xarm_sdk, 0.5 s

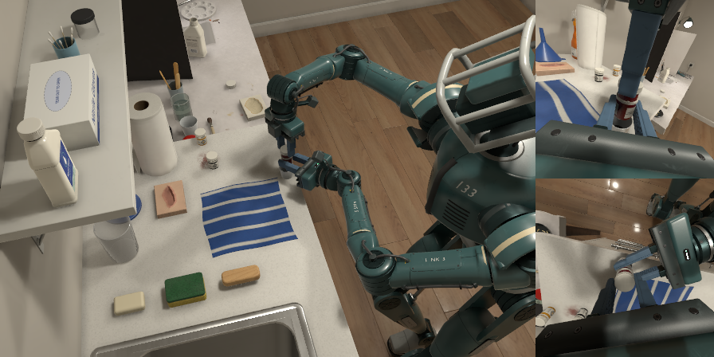R 425 -332 116, -1 -1 -100, -44 90 0, 32. L 426 -332 70, 63 -76 -14, -77 -63 -1, 28. Camera 633 723 1196, -9 -66 -74, -97 21 -7
right.set_servo_cartesian([425.4, -331.6, 115.9, -179.9, -0.5, -153.8])
right.set_gripper_position(250)
left.set_servo_cartesian([425.7, -331.9, 69.8, -177.3, -82.1, -53.3])
left.set_gripper_position(217)

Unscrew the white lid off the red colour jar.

right.set_servo_cartesian([445.7, -319.1, 134.3, -179.9, -0.5, -159.9])
right.set_gripper_position(1)
left.set_servo_cartesian([425.7, -331.9, 69.9, -177.4, -82.1, -53.2])
left.set_gripper_position(4)
